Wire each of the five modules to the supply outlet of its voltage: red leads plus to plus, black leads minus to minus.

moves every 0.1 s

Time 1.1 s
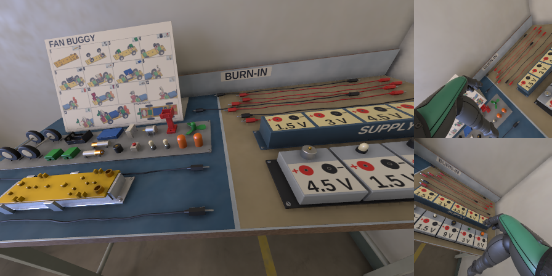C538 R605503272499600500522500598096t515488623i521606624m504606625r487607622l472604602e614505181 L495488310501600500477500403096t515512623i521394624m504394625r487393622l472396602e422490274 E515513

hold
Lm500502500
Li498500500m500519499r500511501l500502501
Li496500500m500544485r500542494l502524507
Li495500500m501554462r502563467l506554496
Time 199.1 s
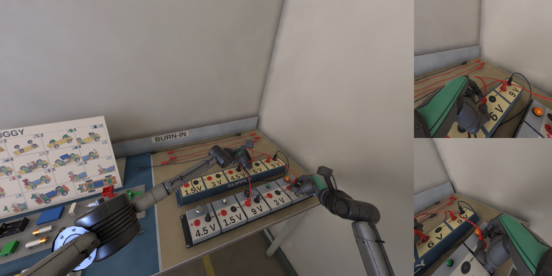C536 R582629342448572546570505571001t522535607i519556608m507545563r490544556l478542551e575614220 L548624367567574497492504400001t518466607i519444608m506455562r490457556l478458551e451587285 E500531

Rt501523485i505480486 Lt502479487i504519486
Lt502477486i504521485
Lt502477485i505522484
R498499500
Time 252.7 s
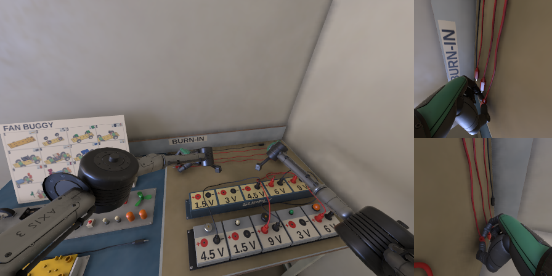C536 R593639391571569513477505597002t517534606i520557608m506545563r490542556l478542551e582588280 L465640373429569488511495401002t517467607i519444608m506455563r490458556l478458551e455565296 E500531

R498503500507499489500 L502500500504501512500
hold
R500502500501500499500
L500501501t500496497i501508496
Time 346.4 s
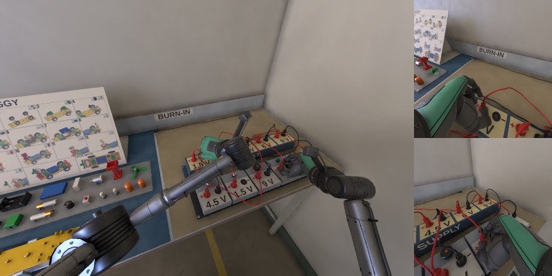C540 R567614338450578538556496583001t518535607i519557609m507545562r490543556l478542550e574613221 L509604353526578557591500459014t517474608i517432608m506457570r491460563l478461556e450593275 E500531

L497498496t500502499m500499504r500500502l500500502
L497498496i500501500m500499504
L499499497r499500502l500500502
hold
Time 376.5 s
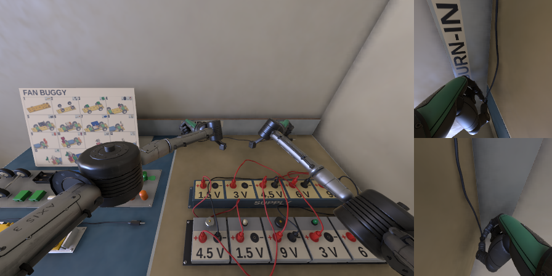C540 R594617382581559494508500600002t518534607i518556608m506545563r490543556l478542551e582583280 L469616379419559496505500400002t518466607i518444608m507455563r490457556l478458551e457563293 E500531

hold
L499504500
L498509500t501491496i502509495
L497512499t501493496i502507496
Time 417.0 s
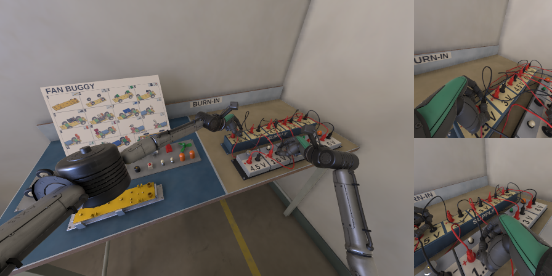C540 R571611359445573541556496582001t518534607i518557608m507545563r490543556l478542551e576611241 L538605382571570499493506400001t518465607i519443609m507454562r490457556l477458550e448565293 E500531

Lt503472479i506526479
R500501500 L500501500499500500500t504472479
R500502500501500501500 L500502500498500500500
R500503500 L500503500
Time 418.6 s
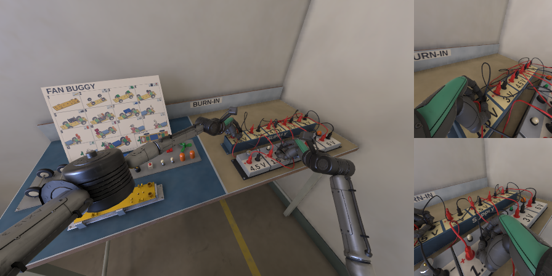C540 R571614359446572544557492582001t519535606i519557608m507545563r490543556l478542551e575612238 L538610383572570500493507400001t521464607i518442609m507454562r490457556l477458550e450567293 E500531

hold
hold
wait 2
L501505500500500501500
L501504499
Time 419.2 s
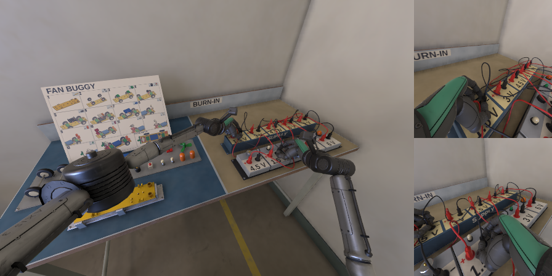C540 R571614359446572544557493582001t519535606i519557608m507545563r490543556l478542551e575612238 L538610383571570500493507401001t521464607i518442609m507454562r490457556l477458550e451567293 E500531

L501505499
L501506500
L501507500
L501508500
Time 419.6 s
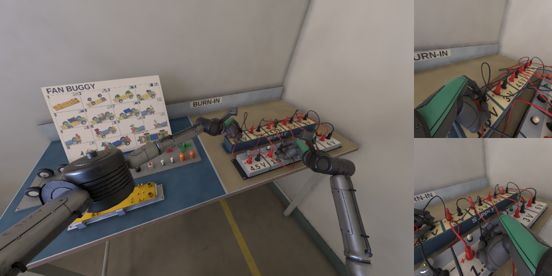C540 R571614359446572544557492582001t519535606i519557608m507545563r490543556l478542551e575612238 L538610383571570500492507401001t521464607i518442609m507454562r490457556l477458550e451567293 E500531

L501509500
L501510500
L501511500500500501500
L501512500
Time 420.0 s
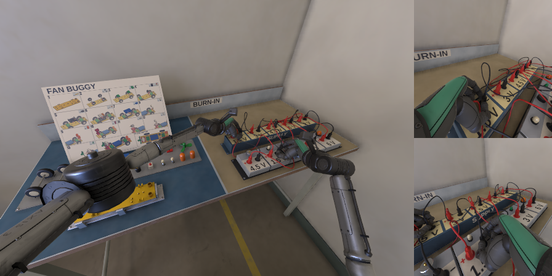C540 R571614359446572544557492582001t519535606i519557608m507545563r490543556l478542551e575612239 L538610383571570500492508401001t521464607i518442609m507454562r490457556l477458550e451567293 E500531

L501513500
hold
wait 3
R499505500 L501506500
R499500500 L501500500
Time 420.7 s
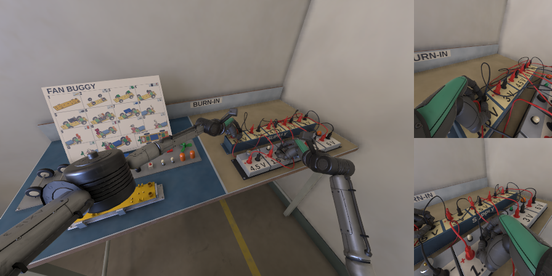C540 R571614359446572544557493582001t519535607i519557608m507545563r490543556l478542551e575612239 L538610383571570500492508401001t521464607i518442609m507454562r490457556l477458550e451567293 E500531

R499499500t503527480i506474480 L501499500
R499499500
hold
L501499499
hold
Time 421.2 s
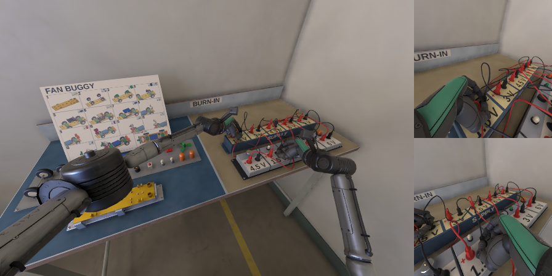C540 R571613358446573543557494582001t519535607i518557609m507545563r490543556l478542551e575611238 L538610382571571500492507401001t521464607i518442609m507454562r490457556l477458550e449567292 E500531

hold
Rt502522485i505479485 Li507527478
R499500500t500508496i501492496 L501500500t500480486i505520485m499500502r500501502l501501502
Rt500499500i500501500 Lt498495495i501505494m499503505r500502507l502503504
R500499500 L500498499t497507499i499493498m500501508r500502505l501501505
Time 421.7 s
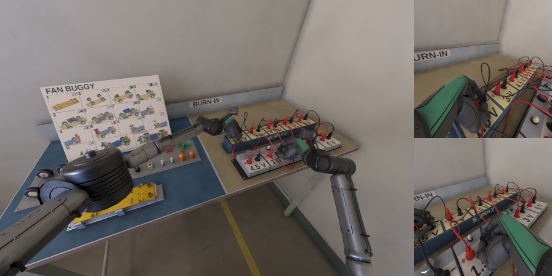C540 R571613359446572543557494582002t518535607i518558609m507545563r490543556l478542551e575612238 L538610382571571500492507401000t520464606i518442608m506456566r490459560l479460554e450567292 E500531

R502494498t500498500i500502500 L499493500t497509500i499491499m500501509r500501507l501501507
R505489495t500497500i500502500 L497487500t498510501i499491500
R507483493t500494500i499506499m500500502r500499501l500499501 L497481500t499507501i500496500r500501503l500501503e491489504
R508479493t500494500i499507499m500499506r500499502 L497477500t500501500i500500501m500500501r500500501
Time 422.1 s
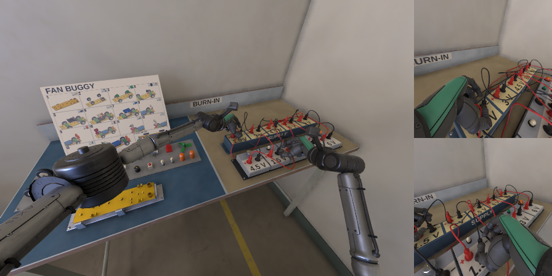C540 R573608357446572543557494582009t518530607i518563608m507545564r490542557l478541551e576611238 L538604382571571500492508401015t517475607i518433607m506456574r490460566l479461559e447565293 E500531

R508471494t499496499m500500506r500498506l501498505e513495505 L498471500i500501500m500500501
R506464495t499499499i500502500m500500506r500499504l501499503 L498466500t500498500i500501500
R503457497m500500505l501499505 L499461500t500498500
R501453499m500499504r500500502l500499504 L499460500
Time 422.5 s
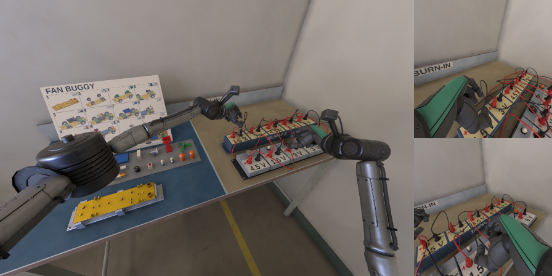C540 R575593355446572543557493582012t517528606i517566608m507544572r490541561l479540556e581609242 L537590382571571500492508401013t517473607i517434608m506456574r490460566l478461559e444559295 E500531

R500455500l500499504 L499463500
R500460500m500500501r500500502l500500502 L500467500
R500467500r500500502 L500472500
R500472500r500500502 L500477500e499486502
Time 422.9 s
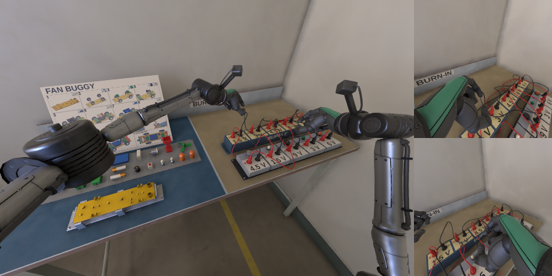C540 R575578355446572543557494582012t517528606i518566608m507544574r490541564l478539559e584604251 L537577382571571500492508401012t517472607i518434608m506456574r490460566l478461559e442553296 E500531

R500483500r500500502 L500486500
R500492500 L500493500
hold
hold
hold
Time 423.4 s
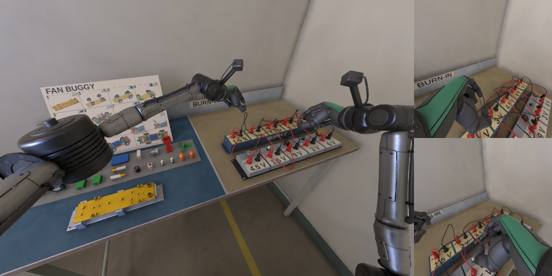C540 R575575355446573543557494582012t517528606i518566608m507544574r490541566l478539559e585603254 L537575382571571500492508401012t517472606i518434608m506456574r490460566l478461559e442551296 E500531

R501501503500504500500t500499500i500501500
R503503508499509500500
R505505513499511500500
R507507516499511500500
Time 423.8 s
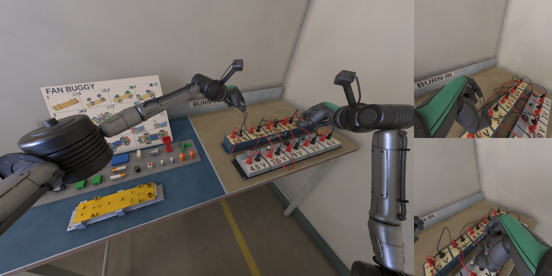C540 R576576358450573547564495576013t518527606i517567608m507544574r490541566l478539559e584603255 L537575382571571500492508401012t517472607i518434608m506456574r490460566l478461559e442551296 E500531

R509509521499513500500
R512511527499515501500
R515513534499516501500
R517515540499517500500
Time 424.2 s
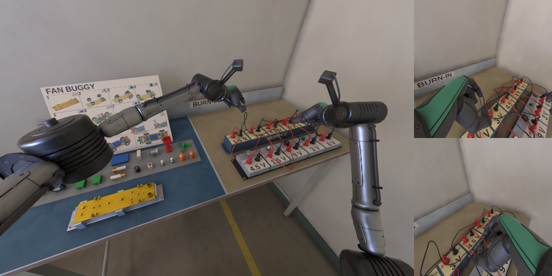C540 R581580369459573554578497563014t518527606i517567608m507544574r490541566l478539559e581601261 L537575382571571500492508401012t517472606i518434608m506456574r490460566l478461559e442551296 E500531

R519517544499519500500
R520518545498520501500
R519518544498520501500
R518518542499520500500
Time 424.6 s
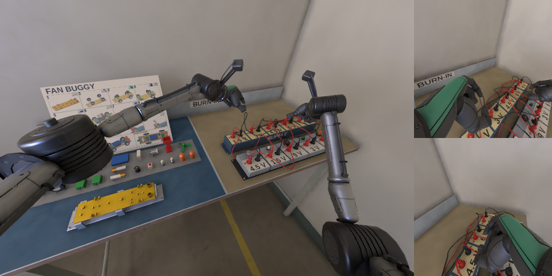C540 R589587388474575561591499541014t518527606i517567608m507544574r490541566l478539559e575594273 L537575382571571500492508401012t517472606i518434608m506456574r490460566l478461559e442551296 E500531

R516521537499519500500
R513523530499518500500e494475524
R508523521499516500500e500478518
R507522513499514500500
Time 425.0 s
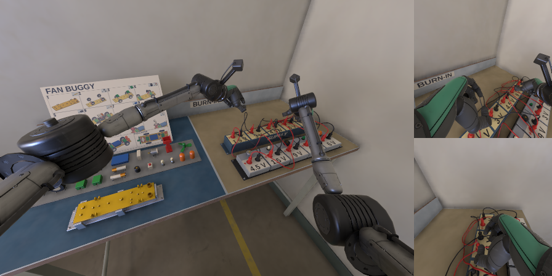C540 R594596401489576564599500517014t518527606i517567608m507544574r490541566l478539559e572584283 L537575382571571500492508401012t517472606i518434608m506456574r490460566l478461559e442551296 E500531

R504520506
R501517502500503500500
R500511500
hold
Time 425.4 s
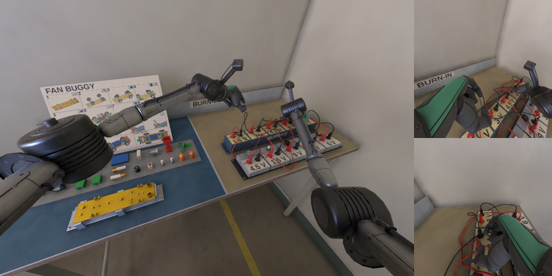C540 R596603403494576564600500510014t518527606i517567608m507544574r490541566l478539559e571582284 L537575382571571500492508401012t517472606i518434608m506456574r490460566l478461559e442551296 E500531

hold
hold
R498502505499500500500t500505500i500495500
R496504509498500500500
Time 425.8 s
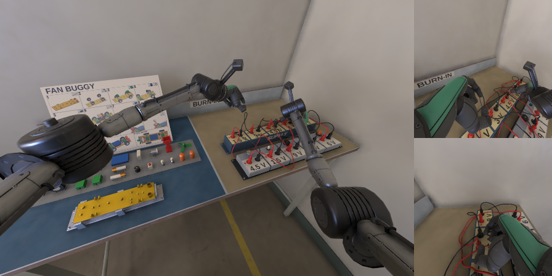C540 R596604403494576564600500510013t518527606i517567608m507544574r490541566l478539559e570582285 L537575382571571500492508401012t517472606i518434608m506456574r490460566l478461559e442551296 E500531

R497503508i501495500
R499501503i501495500
Rt500501500i501495500
Rt500502500i500495500
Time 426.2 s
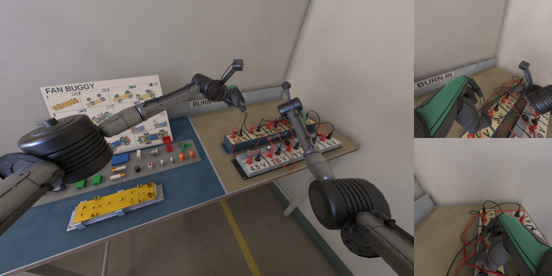C540 R594605405494578563599500510004t518532606i519559608m507544574r490541566l478539559e569579287 L537575382571571500492507401012t517472606i518434608m506456574r490460566l478461559e442551296 E500531

Rt500503500i500495500
Rt500504500i500495500
Ri501495499
Rt500503500i501495499
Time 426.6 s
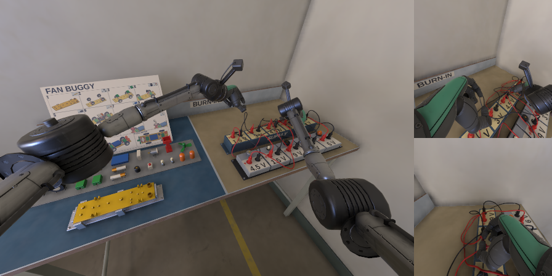C540 R594605405494578563599500510000t518536607i519554608m507544574r490541566l478539559e569579287 L537575382571571500492507401012t517472606i518434608m506456574r490460566l478461559e442551296 E500531

Rt500499499i500499499
Rt501509495i502490494m500500499r500500499l501500499
Rt502518489i504482487m500500497r500500497l501500497
R499501500t504524483i506477481m500500497
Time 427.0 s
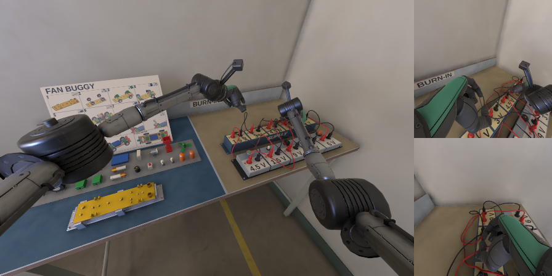C540 R595605405494578563599500510000t517536606i519553609m507544572r490541564l479539558e569579287 L537575382571571500492508401012t517472606i518434608m506456574r490460566l478461559e442551296 E500531

R499502500t504525483m500500497r500500497l501500497
R499503500t504525482i506477480m500500497r500500497
R500505500m500500497l500500498
R500506500t504525482i506476480m500500497r500500497l500500498
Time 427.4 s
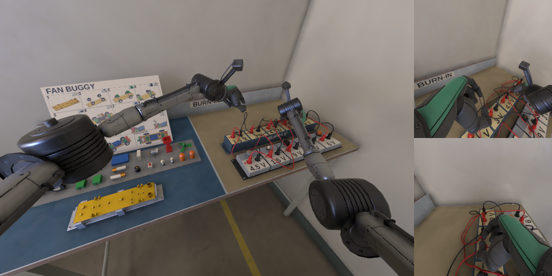C540 R595605406494577563599500510000t518536607i519553609m507544568r490540560l479539555e569579287 L537575382571571500492508401012t517472606i518434608m506456574r490460566l478461559e442551296 E500531

R500507499
R500509499m500500497r500501497l500501498
R500510499
R500511499m500500497l500501498
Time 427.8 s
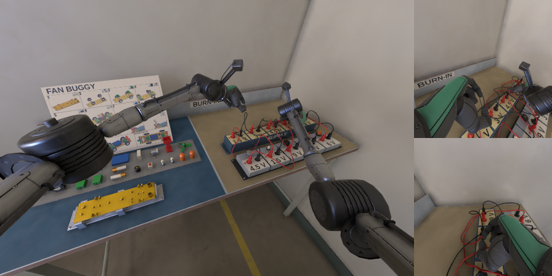C540 R595605406494577564599500510000t518536607i519553609m507544565r490541557l479540552e569579287 L537574382571571500492508401012t517472606i518434608m506456574r490460566l478461559e442551297 E500531

R499511500m500501498r499501499l500501499
R499511501
hold
Ri506476480r500501499l500501499
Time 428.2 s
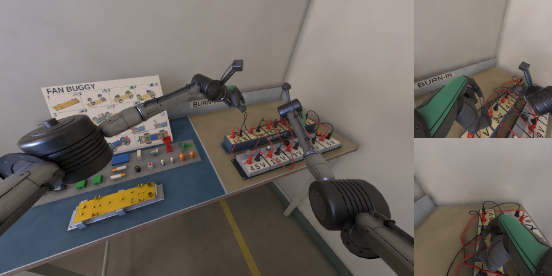C540 R595605406494577564600500510000t518536607i519553609m507545563r490542557l478541551e569579288 L537574382571571500492508401012t517472606i518434608m506456574r490460566l478461559e443551297 E500531

hold
hold
R499506500t502523484i505479482l500500501
R499502500t501511493i502492492m500499505r500499502l501498504
R499500501t499497499i499509498m500500506r500498505l501498506
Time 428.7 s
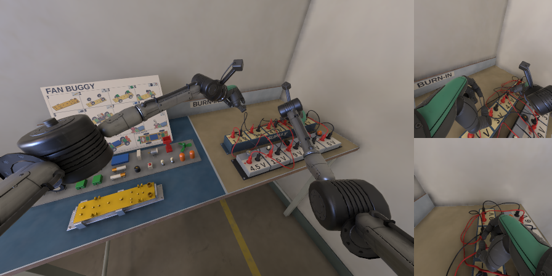C540 R594605405494577563599500510000t518536606i519554608m507544566r490542557l478541553e569579287 L537575382571571500492508401012t517472606i518434608m506456574r490460566l478461559e442551296 E500531

R499499500t499490500i498515499m500498508r500498509l501498506
R500497498t499488501i498515500m499500502
R501497496t499492501i499508501m499500502l501499503
R501498495t500498500i500501501m500500504r500500502l500500502
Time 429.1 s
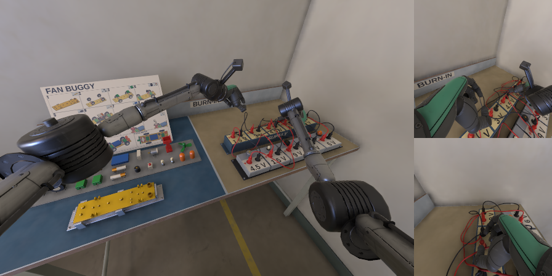C540 R595604404494577563600500510015t517526607i517569607m506544571r490540565l479539559e569580286 L537574382571571500492508401012t517472606i518434608m506456574r490460566l478461559e442551296 E500531

R501499495m500500504
R500499497i500499500
hold
hold
R500500499
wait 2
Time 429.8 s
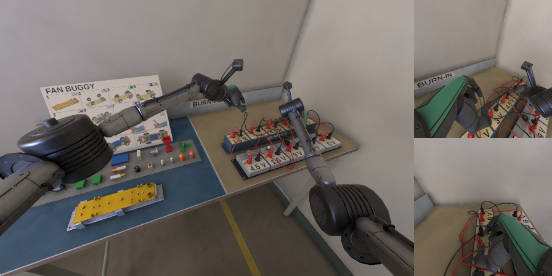C540 R595604403494577563599500510014t518526606i517567608m506544574r490540566l478539560e570581285 L537575382571571500492508401012t517472606i518434608m506456574r490460566l478461559e442551296 E500531

R500495497t500502500i500499500
R500490493t500503499i501497499r500500499l501500499
R501486491t500502500i500499500r500500499l501500500
R501483490t500503499i500497499m500500499l500500499
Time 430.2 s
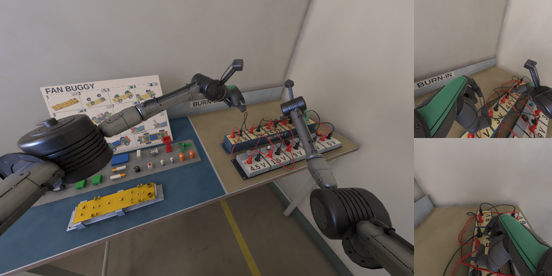C540 R595601401494578563600500510011t518528606i518566607m506544574r490540566l479539559e570583284 L537575382571571500492507401012t517472606i518434608m506456574r490460566l478461559e442551296 E500531

R501477491t500500501i499500500m500500501r500500501l500500501
R500472491t500499500i500501500m500500501
R500465494
R500462497
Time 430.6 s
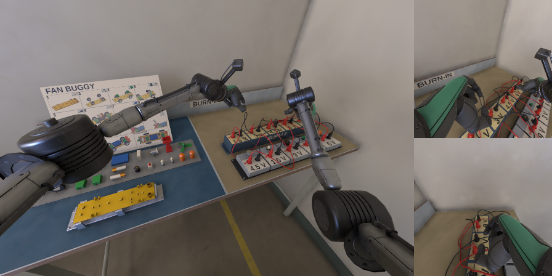C540 R595590398494577563599500510012t518528606i518566607m506543575r490540567l479539560e571583284 L537575382571571500492507401012t517472606i518434608m506456574r490460566l478461559e442551296 E500531

R500463500
R500467500e503485509
R500471500e504486508
R500475500
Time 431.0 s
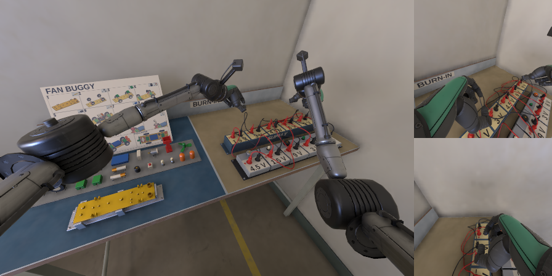C540 R595576398494578563599500510012t518528606i518566607m506543575r490540567l479539560e572577287 L537575382571571500492508401012t517472606i518434608m506456574r490460566l478461559e442551296 E500531

R500484500
R500493500
hold
hold
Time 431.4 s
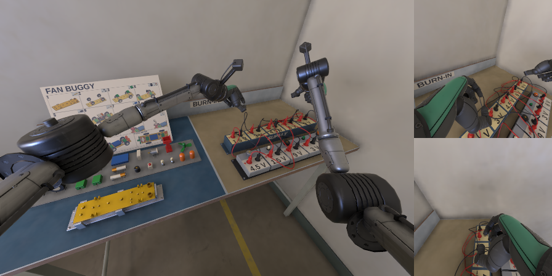C540 R595572398494578563599500510012t518528606i518566607m506543575r490540567l479539560e572575288 L537575382571571500492508401012t517472606i518434608m506456574r490460566l478461559e442551296 E500531

hold
hold
hold
hold
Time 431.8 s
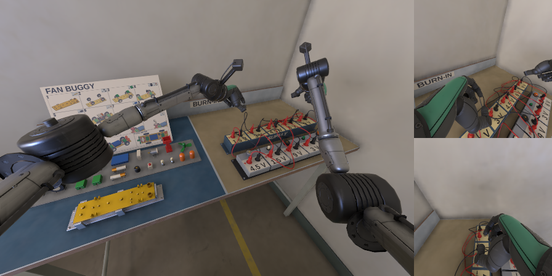C540 R595572398494578563599500510012t518528606i518566607m506543575r490540567l479539560e572575288 L537575382571571500492508401012t517472606i518434608m506456574r490460566l478461559e442551296 E500531

hold
hold
hold
hold
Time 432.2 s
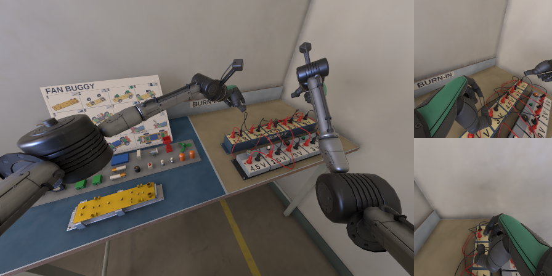C540 R595572398494578563599500510012t518528606i518566607m506543575r490540567l479539560e572575288 L537575382571571500492508401012t517472606i518434608m506456574r490460566l478461559e442551296 E500531

done
